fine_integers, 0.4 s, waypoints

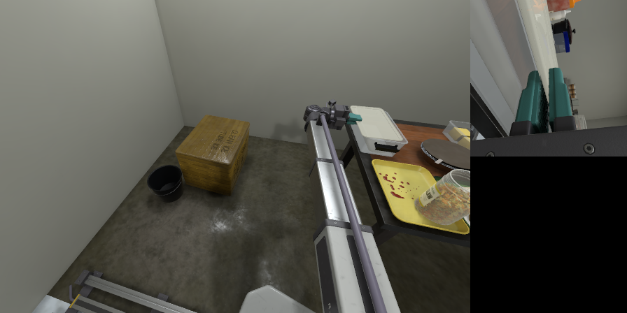R 855 56 86, 24 -97 0, 0 0 100, 6. Base. Head 28 44. Camera 28 209 500, 63 34 -69, 47 -88 0
85509,5605,8561,15591,1889,1938,587,0,0,0,4902,7677

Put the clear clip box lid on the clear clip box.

85503,5648,8448,15680,1856,1979,2087,8,-24,-1,4908,7678
